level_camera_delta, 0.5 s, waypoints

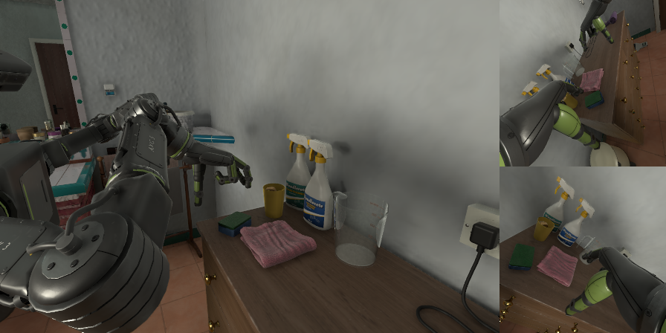R -66 223 548, 19 98 10, 89 -21 41, 96, tips 15 -12 123, 24 106 124, 6 106 125, -10 40 66, -21 39 59. L -224 217 791, 16 98 -9, -86 18 48, 96, tips 15 12 123, 24 -104 125, 7 -106 126, -10 -40 66, -22 -39 60. Camera 427, -1 29 96, 100 2 0

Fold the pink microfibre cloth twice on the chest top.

done
